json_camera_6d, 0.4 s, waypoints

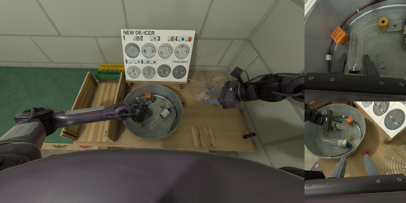R 251 -19 518, -55 10 83, 53 -73 43, 43. L -38 31 730, 11 -12 99, 63 78 2, 41. Base. Camera 686, 0 -51 -86
{"right": {"position": [0.251, -0.019, 0.518], "rotation": [-0.651, -0.675, -0.347, 0.527, -0.731, 0.433], "gripper": 0.043}, "left": {"position": [-0.038, 0.031, 0.730], "rotation": [0.772, -0.615, -0.163, 0.625, 0.780, 0.020], "gripper": 0.041}, "base": [0.000, 0.000, 0.000]}

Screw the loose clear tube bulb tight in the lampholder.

{"right": {"position": [0.251, -0.019, 0.518], "rotation": [-0.652, -0.675, -0.347, 0.527, -0.731, 0.433], "gripper": 0.043}, "left": {"position": [-0.038, 0.032, 0.730], "rotation": [0.868, -0.480, -0.129, 0.494, 0.802, 0.336], "gripper": 0.028}, "base": [0.000, -0.001, 0.000]}
